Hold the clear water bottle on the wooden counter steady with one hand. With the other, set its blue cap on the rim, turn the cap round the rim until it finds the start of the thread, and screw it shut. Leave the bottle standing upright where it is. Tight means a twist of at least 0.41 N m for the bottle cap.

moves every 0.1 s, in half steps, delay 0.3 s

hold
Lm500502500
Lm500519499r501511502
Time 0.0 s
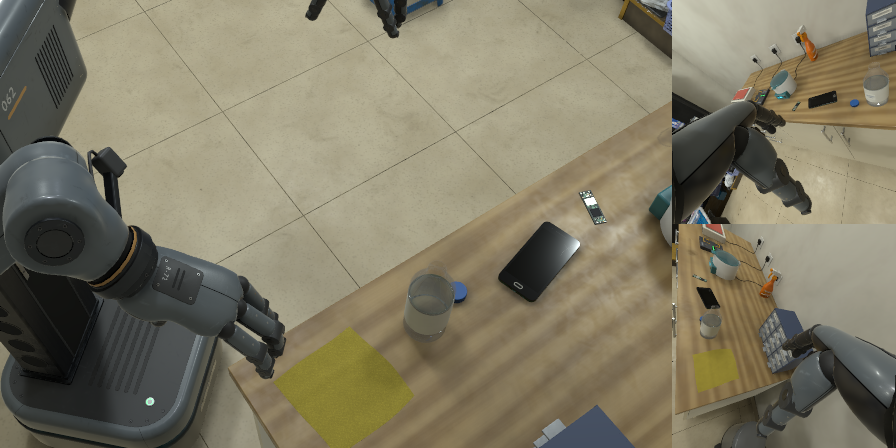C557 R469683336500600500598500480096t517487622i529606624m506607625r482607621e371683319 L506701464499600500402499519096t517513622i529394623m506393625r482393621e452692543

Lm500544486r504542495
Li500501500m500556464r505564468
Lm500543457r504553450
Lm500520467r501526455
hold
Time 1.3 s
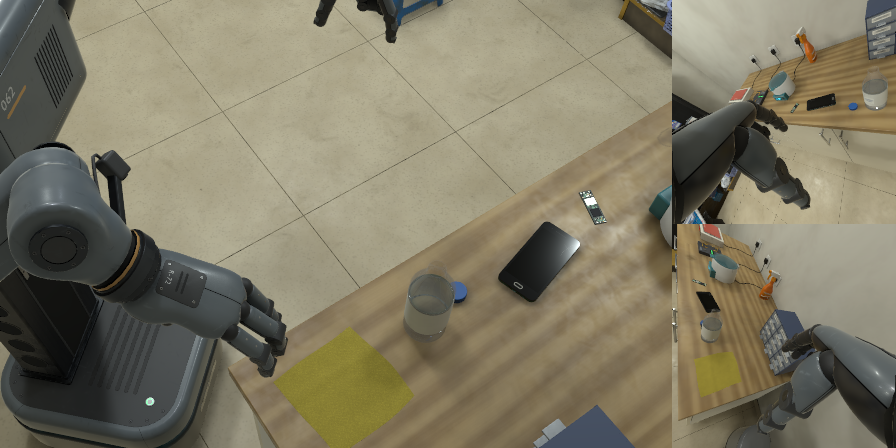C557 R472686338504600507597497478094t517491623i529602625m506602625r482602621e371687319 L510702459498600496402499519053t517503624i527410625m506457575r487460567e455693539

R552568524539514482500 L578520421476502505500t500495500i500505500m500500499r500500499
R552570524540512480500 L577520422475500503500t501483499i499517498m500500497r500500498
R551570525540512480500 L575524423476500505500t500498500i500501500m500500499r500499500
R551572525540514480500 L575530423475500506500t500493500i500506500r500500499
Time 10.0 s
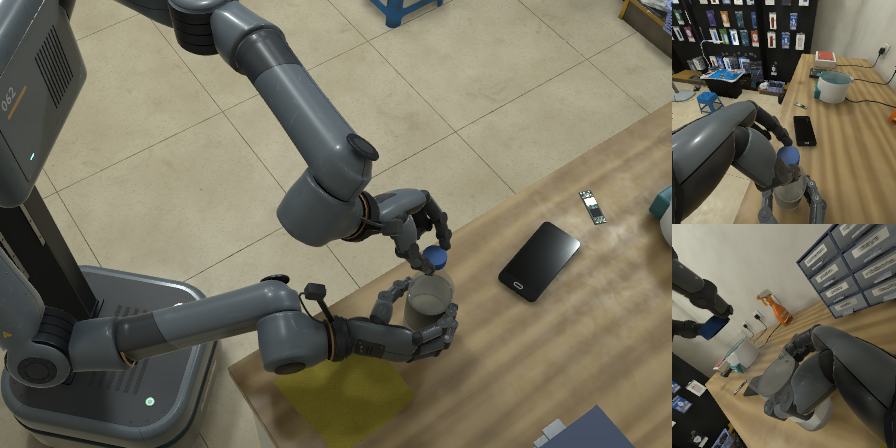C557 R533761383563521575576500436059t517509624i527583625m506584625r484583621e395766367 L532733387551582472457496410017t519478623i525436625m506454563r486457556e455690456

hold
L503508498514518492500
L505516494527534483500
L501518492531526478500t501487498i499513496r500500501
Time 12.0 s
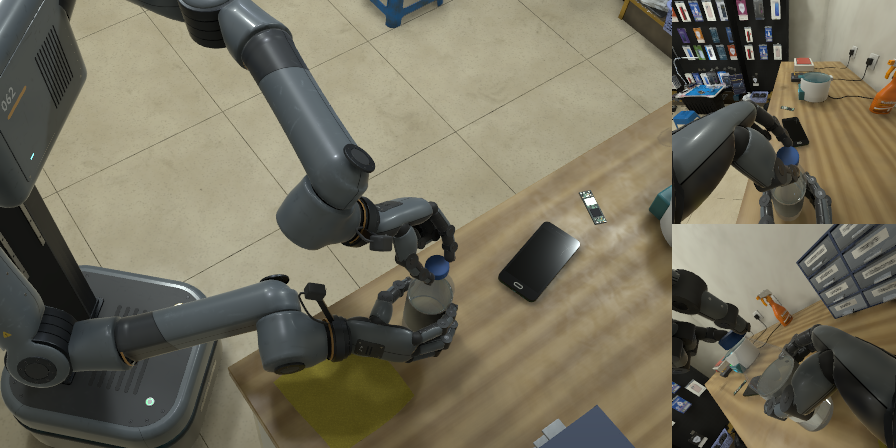C557 R533761383563521575576500436059t517509624i527583625m506584625r484583621e395766367 L534739387546582468442501419016t517478623i525437625m506454563r486457557e458691461

hold
Lt504475493
hold
L501504502502502499500
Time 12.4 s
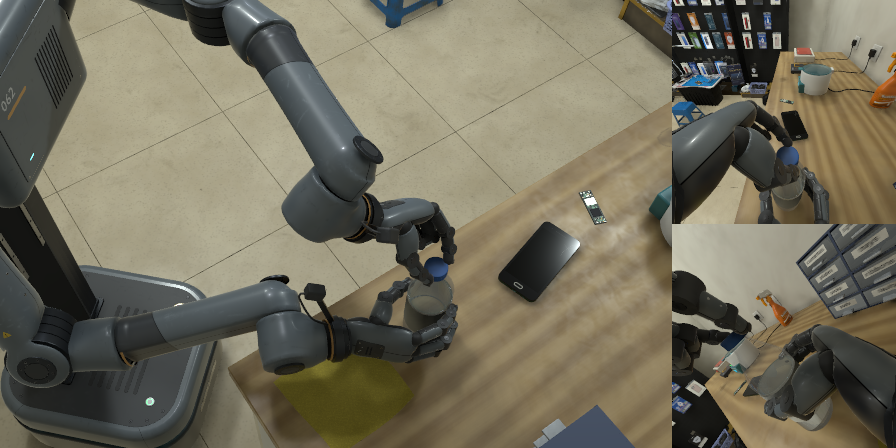C557 R533761383563521575576500436059t516509624i527583625m506584625r484583621e395766367 L533739386544583465442497419016t517478623i525437625m506454563r486457557e459691462

L502504503500514500500
L505504504500532500500
L508502507500552500500
L509502509500566500500
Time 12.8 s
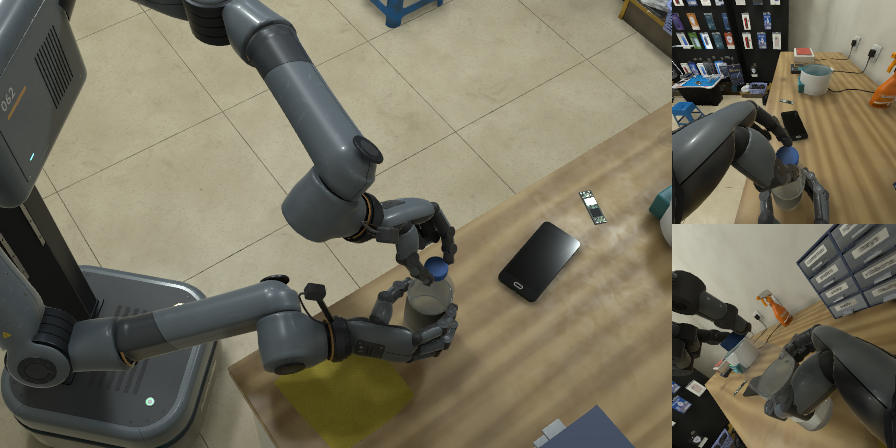C557 R533761383563521575576500436059t516509624i527583625m506584625r484583621e395766367 L534739386544583465441498419016t517478623i525437624m506454563r486457557e459691462

L510504507500574500500
L510504503500576500500
L510504500500576503500
L512504499500574503500
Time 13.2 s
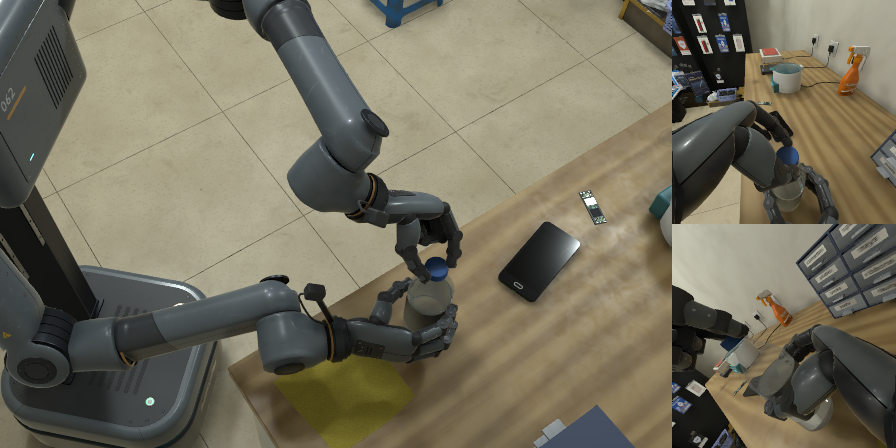C557 R533761383563521575576500435059t516509624i527583625m506584625r484583621e395766367 L534739386530582452418497444016t517478623i525437624m506454563r486457557e465691477

L513502501498572501500
L512502499497570500500
L512502499497558500500
L509502499497546500500
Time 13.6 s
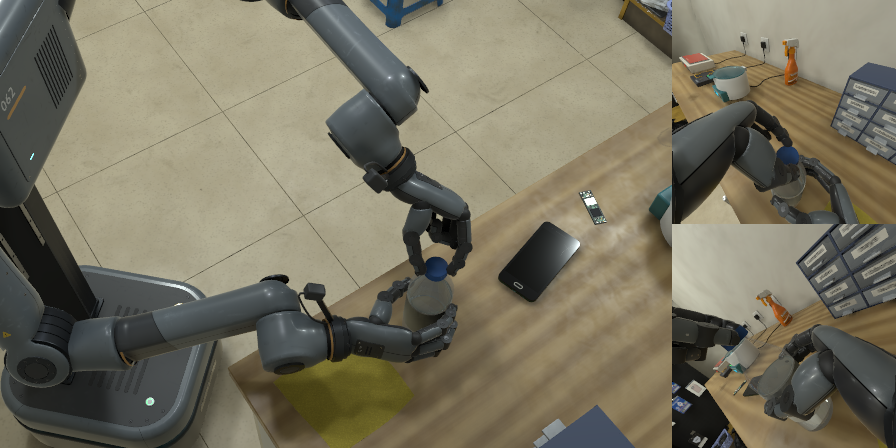C557 R533761383563521575576500435059t517509624i527583625m506584625r484583621e395766367 L535740386499583444400495495016t517478623i525437624m506454563r486457557e468698490

Ri500485499r499496499 L505502496499528498500
hold
L501502502
hold
